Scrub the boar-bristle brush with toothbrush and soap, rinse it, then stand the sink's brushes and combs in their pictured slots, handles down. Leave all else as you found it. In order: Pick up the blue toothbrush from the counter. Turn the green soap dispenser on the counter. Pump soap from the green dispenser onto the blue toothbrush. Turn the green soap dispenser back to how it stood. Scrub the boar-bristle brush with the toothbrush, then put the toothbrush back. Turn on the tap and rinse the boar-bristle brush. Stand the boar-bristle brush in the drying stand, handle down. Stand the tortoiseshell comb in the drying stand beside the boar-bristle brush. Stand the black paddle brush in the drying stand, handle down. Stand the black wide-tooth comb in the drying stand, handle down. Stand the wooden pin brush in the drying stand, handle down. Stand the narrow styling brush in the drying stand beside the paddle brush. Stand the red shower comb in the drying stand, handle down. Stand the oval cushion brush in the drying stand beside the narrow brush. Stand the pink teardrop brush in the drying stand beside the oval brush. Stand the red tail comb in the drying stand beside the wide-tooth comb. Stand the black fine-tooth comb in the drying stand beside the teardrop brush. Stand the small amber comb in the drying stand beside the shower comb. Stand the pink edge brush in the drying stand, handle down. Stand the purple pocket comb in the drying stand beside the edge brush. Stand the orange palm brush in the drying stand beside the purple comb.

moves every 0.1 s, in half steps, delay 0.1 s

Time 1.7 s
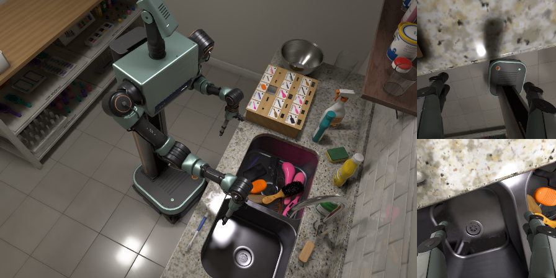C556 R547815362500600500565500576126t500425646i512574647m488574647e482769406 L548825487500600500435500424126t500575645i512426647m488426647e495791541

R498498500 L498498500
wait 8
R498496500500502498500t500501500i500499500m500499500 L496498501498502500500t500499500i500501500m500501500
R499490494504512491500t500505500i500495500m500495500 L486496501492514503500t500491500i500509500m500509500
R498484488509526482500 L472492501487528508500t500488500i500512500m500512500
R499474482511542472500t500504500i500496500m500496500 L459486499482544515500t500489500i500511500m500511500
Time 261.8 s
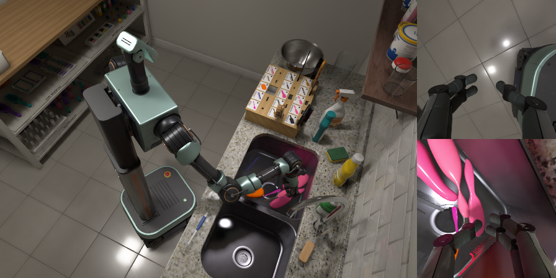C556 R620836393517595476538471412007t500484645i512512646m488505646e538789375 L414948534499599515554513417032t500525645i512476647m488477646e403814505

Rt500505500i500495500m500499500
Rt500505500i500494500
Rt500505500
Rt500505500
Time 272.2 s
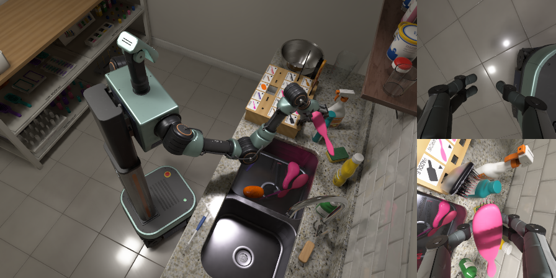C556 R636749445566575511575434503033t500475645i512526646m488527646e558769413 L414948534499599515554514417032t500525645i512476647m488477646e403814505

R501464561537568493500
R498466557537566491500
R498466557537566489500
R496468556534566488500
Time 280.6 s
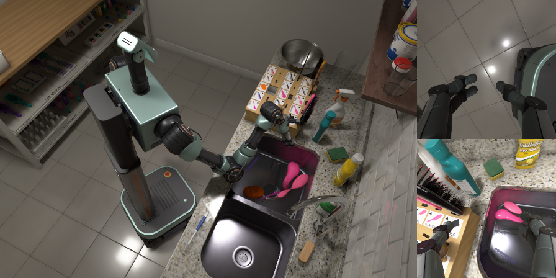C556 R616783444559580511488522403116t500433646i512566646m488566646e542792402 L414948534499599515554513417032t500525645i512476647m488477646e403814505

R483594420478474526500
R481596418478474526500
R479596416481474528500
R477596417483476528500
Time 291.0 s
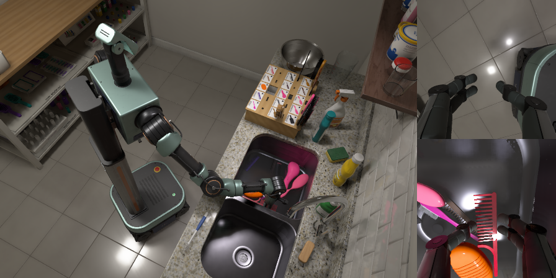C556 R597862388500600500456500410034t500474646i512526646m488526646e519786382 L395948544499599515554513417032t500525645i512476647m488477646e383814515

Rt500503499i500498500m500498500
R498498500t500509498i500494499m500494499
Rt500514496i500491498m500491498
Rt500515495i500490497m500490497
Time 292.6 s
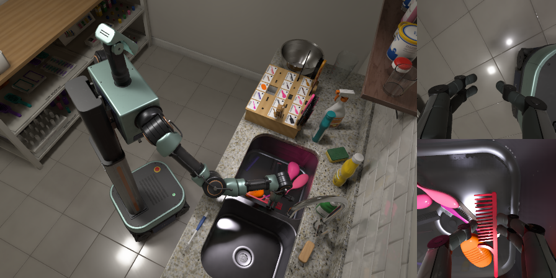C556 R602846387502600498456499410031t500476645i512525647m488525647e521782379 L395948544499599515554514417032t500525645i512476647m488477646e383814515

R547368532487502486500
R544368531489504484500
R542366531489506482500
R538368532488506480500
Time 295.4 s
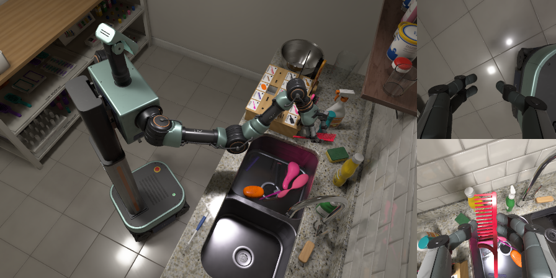C556 R628735412559573466440512421031t500476645i512525647m488525647e544752416 L395948544499599515554513417032t500525645i512476647m488477646e383814515

B521515532
B531523548
B539530561
B544534569
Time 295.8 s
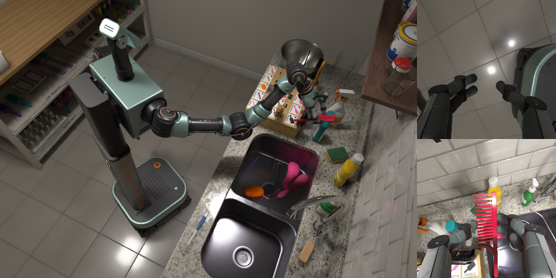C556 R635735443562573473448513415031t500476645i512525647m488525647e550752435 L389948552497599515562514423032t500525645i512476647m488477646e382814521

B546535573
B543532568
B538530563
B530524549
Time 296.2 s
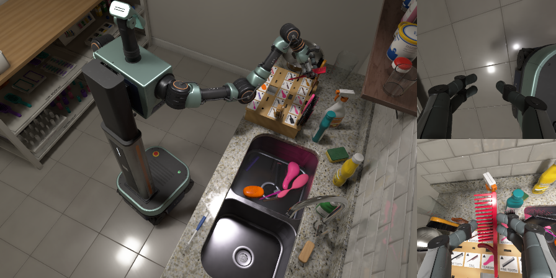C556 R639735511566573485466512407031t500476645i512525647m488525647e557752484 L376948567494599514576513437032t500525645i512476647m488477646e375814534

B521516534
B511507518
hold
hold
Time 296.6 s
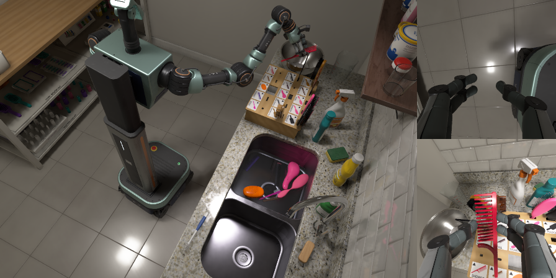C556 R635735539568573490474512404031t500476645i512525647m488525647e557752510 L369949572493599513582513444032t500525645i512476647m488477646e370814541

hold
hold
hold
hold
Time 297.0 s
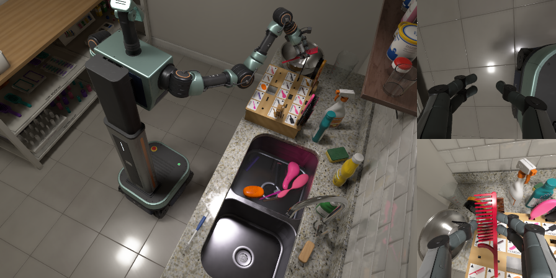C556 R637735536567573491474512404031t500476645i512525647m488525647e557752509 L370948571493599514581514443032t500525645i512476647m488477646e370814540

hold
hold
hold
hold
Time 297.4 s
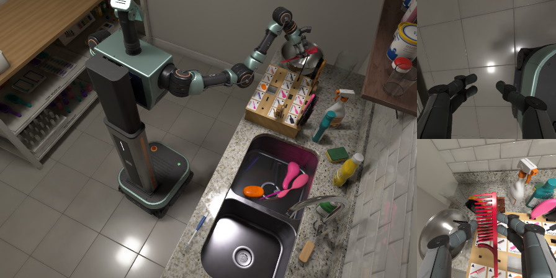C556 R636735537568573491474512404031t500476645i512525647m488525647e557752509 L370948571493599514581513443032t500525645i512476647m488477646e370814540

R493506516494508491500
R485516531488516480500
R475530551480522469500
R470536560474526460500
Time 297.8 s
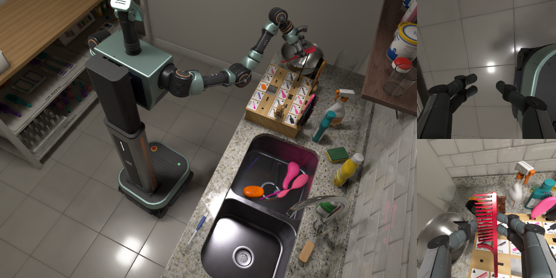C556 R635737541573566482468510406031t500476645i512525647m488525647e554755513 L370948571493599514581514443032t500525645i512476647m488477646e370814540

R465540563471526454500
R460538558471522450500
R457540555470518448500
R457542553468514447500
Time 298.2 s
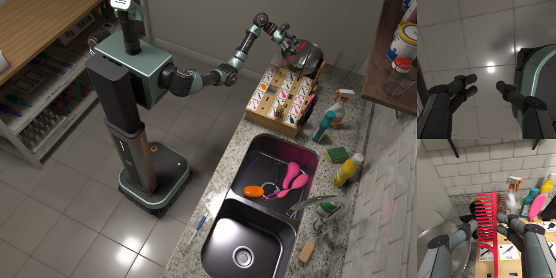C556 R629745553584535459455503411031t500476645i512525647m488525647e540768526 L370948572493599513581513443032t500525645i512476647m488477646e370814540

R460544548469508453500
R468544536475504462500
R481538518486502476500
R492532503
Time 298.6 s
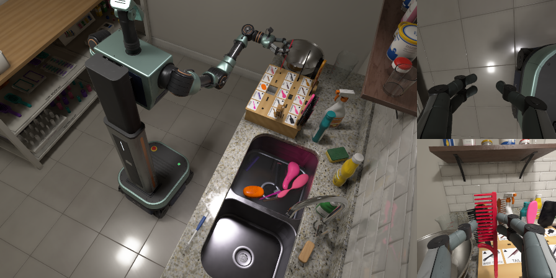C556 R622754563587500451451500413031t500476645i512525647m488525647e527779530 L370948572493599513581513443032t500525645i512476647m488477646e370814540

R499516496
R499506496
hold
hold
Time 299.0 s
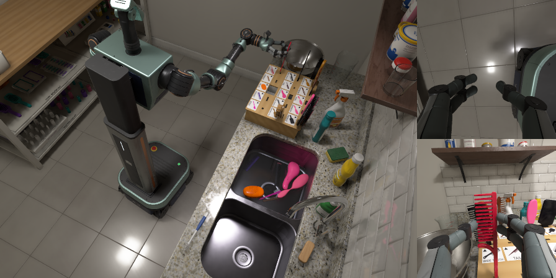C556 R621757563587498450450500413031t500476645i512525647m488525647e526781530 L370948571493599513581513443032t500525645i512476647m488477646e370814540

R499498496500498500500
R501500496500496500500
R501504494500494500500
R501504494
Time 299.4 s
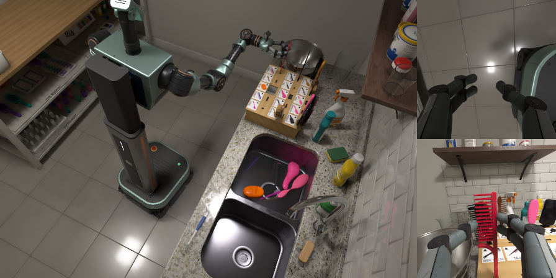C556 R621758563588498452452500412031t500476645i512525647m488525647e526782529 L370948572493599513581513443032t500525645i512476647m488477646e370814540

R501504496500496502500
R503502495500494502500
R501504496
R499508496
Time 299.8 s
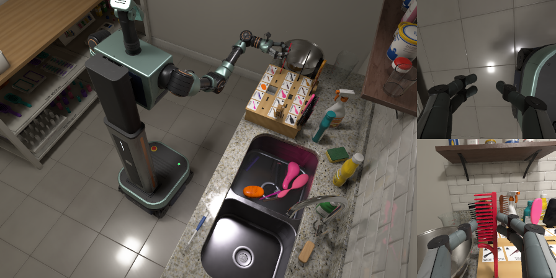C556 R622759562589499455455500411031t500476645i512525647m488525647e525784527 L370948572493599513581513443032t500525645i512476647m488477646e370814540

R500510498
R500510498
R500510498
R498508498
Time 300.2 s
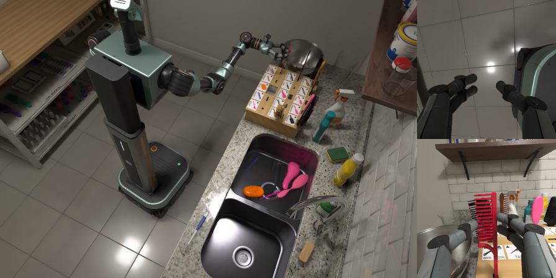C556 R622761562590499456456500410031t500476645i512525647m488525647e525785526 L370948572493599513581513443032t500525645i512476647m488477646e370814540

hold
hold
hold
R500508498502500500500
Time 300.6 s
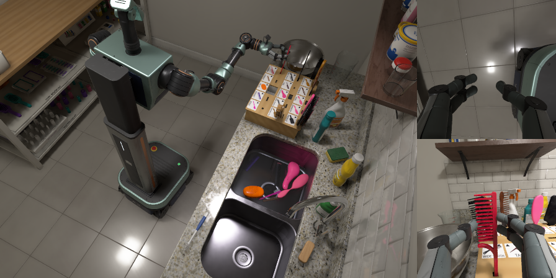C556 R622762562590499456456500410031t500476645i512525647m488525647e525785526 L370948572493599513581513443032t500525645i512476647m488477646e370814540

R500520498
R500530500500498500500
R500532502496498501500
R501530504494500503500
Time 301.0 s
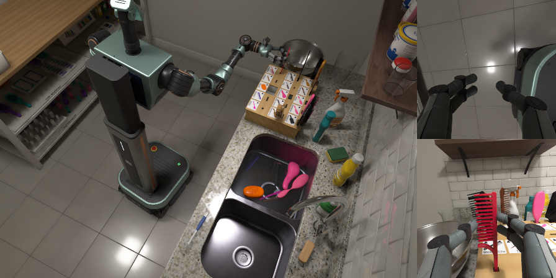C556 R622767562590499456456500410031t500476645i512525647m488525647e524786526 L370948572493599513581513443032t500525645i512476647m488477646e370814540

R503524504492500503500
R503516504492500503500
R500512502494500503500t500510497i500492498m500492498
R500506500t500503499i500497499m500497499
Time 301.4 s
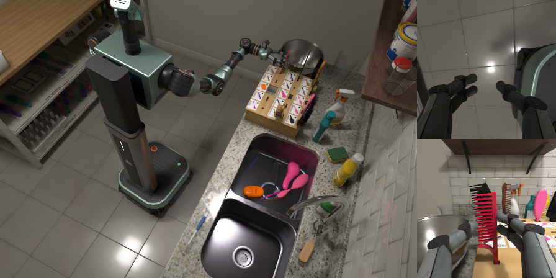C556 R623772563590498456456494410031t500476645i512525647m488525647e524787526 L370948572493599513581513443032t500525645i512476647m488477646e370814540

Rt500499500i500501500m500501500
Rt500498500i500502500m500502500
Rt500497500i500503500m500503500
Rt500496500i500504500m500504500
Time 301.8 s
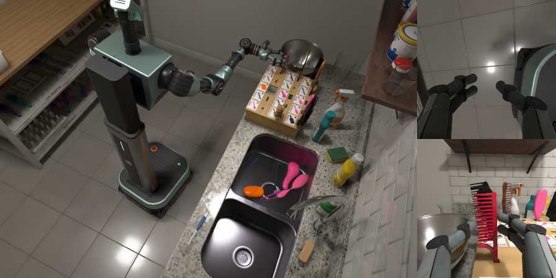C556 R623773564590499456456493410035t500474645i512527647m488527647e524786526 L370948571493599513581513443032t500525645i512476647m488477646e370814540

Rt500493500i500506500m500506500
Ri500504500m500504500
hold
hold
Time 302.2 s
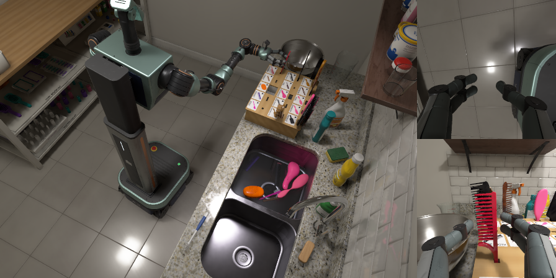C556 R623773564590499456456494410047t500468645i512532647m488532647e524786526 L370948572493599513581513443032t500525645i512476647m488477646e370814540

hold
hold
hold
hold
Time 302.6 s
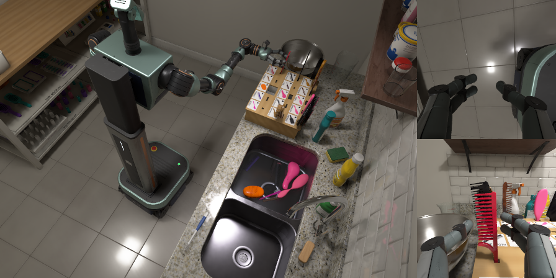C556 R623773564590499456456494410048t500467645i512532647m488532647e524786526 L370948572493599513581513443032t500525645i512476647m488477646e370814540

hold
hold
hold
R500498498
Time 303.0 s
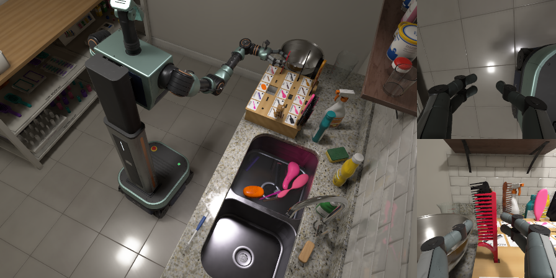C556 R623773564590499456456494410048t500467645i512532647m488532647e524786526 L370948571493599513581513443032t500525645i512476647m488477646e370814540

hold
hold
hold
hold
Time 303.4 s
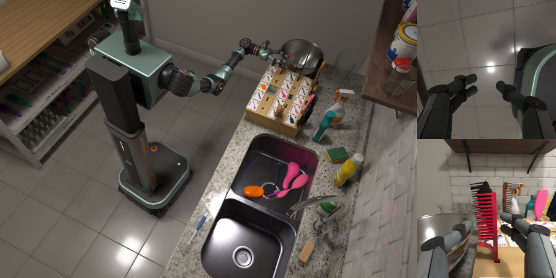C556 R623773564590499456456494410048t500467645i512532647m488532647e524786526 L370948571493599513581513443032t500525645i512476647m488477646e370814540

R485496505
R470496512
R453494519
R447490522500500502500t500498500i500502500m500502500
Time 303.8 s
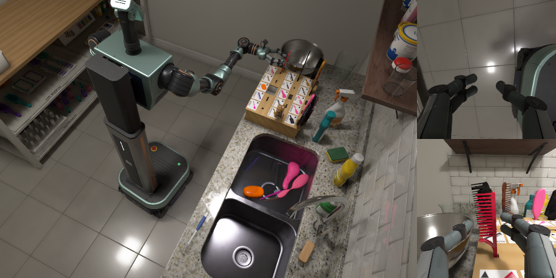C556 R620772565590499456456494410048t500467645i512532647m488532647e523787527 L370948571493599513581513443032t500525645i512476647m488477646e370814540

R459476509505496515500
R482458491510490531500
R503442471514480542500
R513436459515474546500
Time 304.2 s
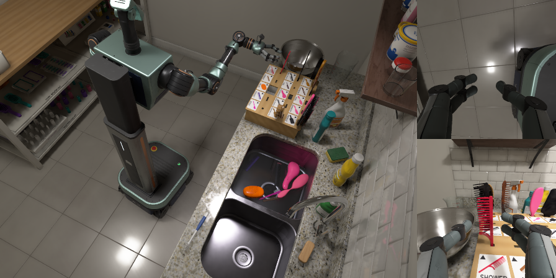C556 R613767567591514461462492408051t500465645i512534647m488534647e518788528 L370948572493599513581513443032t500525645i512476647m488477646e370814540

R514434453510466545500
R514434453508460541500
R513434447503458536500
R510436445496460533500
